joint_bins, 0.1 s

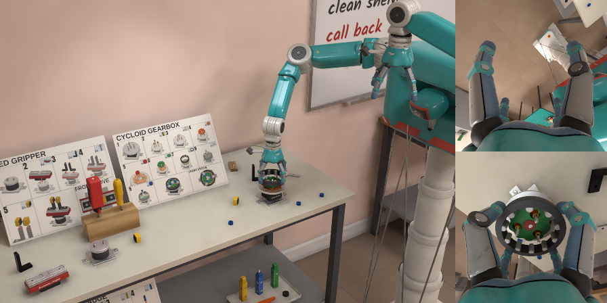R joints 65 63 -104 84 -89 46 27, 438 -416 99, 0 0 -100, -99 -11 0, 100, tips 0 -57 123, 57 0 124, 0 56 123, -57 0 123. L joints 111 42 -63 85 -64 109 -16, 409 92 607, 0 0 -100, 0 -100 0, 126, tips 0 73 123, 73 0 123, 0 -73 123, -73 0 123. Torso joints 625. Base. Camera 1551 1070 1151, -47 -76 -45, -85 53 -1

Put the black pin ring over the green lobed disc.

128 128 128 128 128 128 128 172 128 128 128 129 128 128 128 129 128 127 128 128 128 128 128 128 128 128 128 255 128 128 128 128 128 128 128 128 128 128 128 128 128 128 128 128
